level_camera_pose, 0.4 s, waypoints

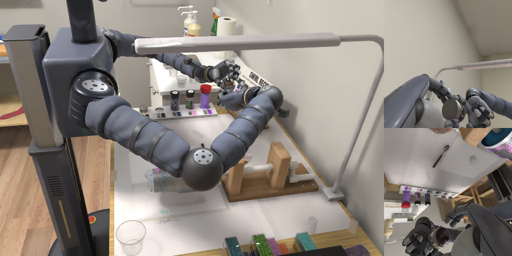R 148 486 968, -14 -12 98, -60 80 1, 56, tips 15 12 124, 23 82 125, 6 82 125, -10 40 66, -21 39 60. L 141 481 1018, 14 12 -98, -62 79 1, 33, tips 14 -21 124, 24 -69 126, 7 -69 125, -10 -43 56, -22 -42 51. Base. Camera 811, 2 56 83, 100 -3 0
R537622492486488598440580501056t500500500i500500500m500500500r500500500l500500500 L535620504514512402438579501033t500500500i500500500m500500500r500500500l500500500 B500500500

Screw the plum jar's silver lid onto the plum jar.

R538622487486488598441580501056t500499500 L533627511517525405421561501018t503474493i499513496m500511496l501500501 B501500500
